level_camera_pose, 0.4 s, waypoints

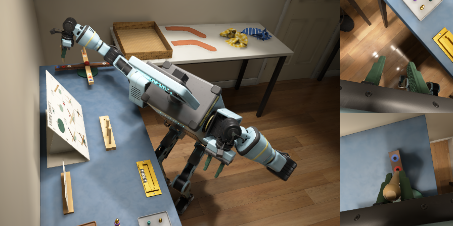R -556 1002 1617, -28 96 -9, -32 -1 95, 13. L 285 954 755, -20 94 -28, -80 0 61, 44. Base. Camera 1147, 8 65 75, 99 -12 0
R361750654472596491468499595013 L571739439480594472420500561044 B500500500

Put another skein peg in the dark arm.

R361750654472596492468499595000
